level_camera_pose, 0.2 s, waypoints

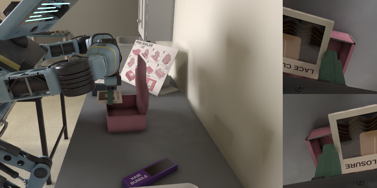R -124 414 1003, -1 100 2, -16 -2 99, 0. L -145 412 1148, 1 100 -2, -17 2 99, 0. Base. Camera 538, 1 35 94, 100 -2 0
R469603501499600502484498599000 L464603537501600498483502599000 B500500500

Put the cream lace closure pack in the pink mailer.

R469603501499600503483497598000 L464603536501600497483503599000
